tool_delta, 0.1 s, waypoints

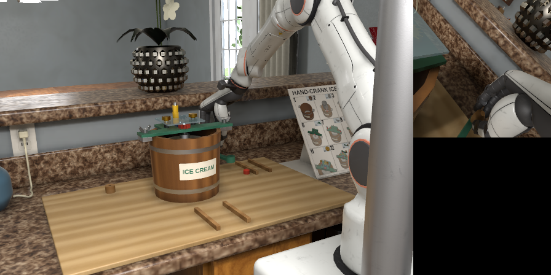R 20 327 1289, 1 100 2, -71 -1 71, 14, tips 21 49 176, 34 86 178, 9 83 178, -14 58 80, -31 59 73. Base. Camera 430, -1 24 97, 100 3 0

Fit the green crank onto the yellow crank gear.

R501503476501497507486t503523492i497487496m499489495r500502499l500501499 B500500500
